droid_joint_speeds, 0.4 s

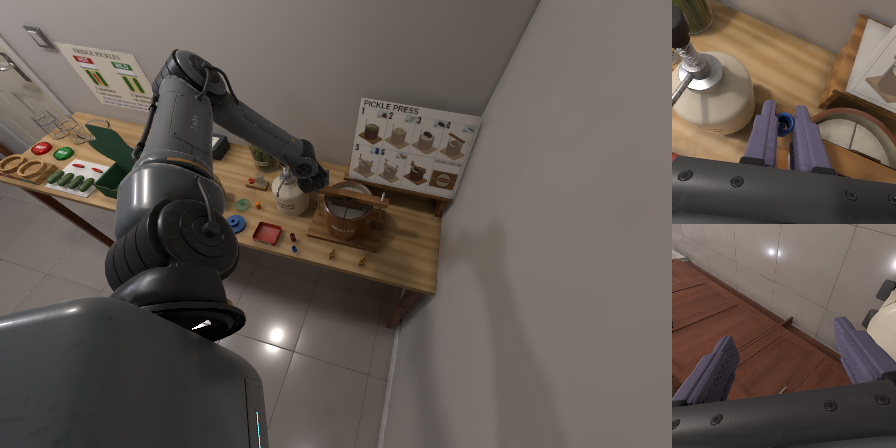R joints 1 34 -69 86 -70 -34 -139, -32 -165 818, -63 10 -77, 76 -8 -64, 94. L joints 35 94 -85 99 -27 -47 -18, 281 732 1048, 19 69 -70, 96 -26 0, 18. Torso joints 731. Base. Head 75 57. Camera 178 68 1771, 14 52 -84, 97 -25 0

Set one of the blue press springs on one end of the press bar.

[0.00, 0.00, 0.00, 0.00, 0.00, 0.00, 0.00, 0.00, -0.03, -0.05, -0.02, -0.05, 0.05, 0.00, -0.01, 1.00, 0.000, 0.000, 0.000, 0.000, 0.00, 0.00]
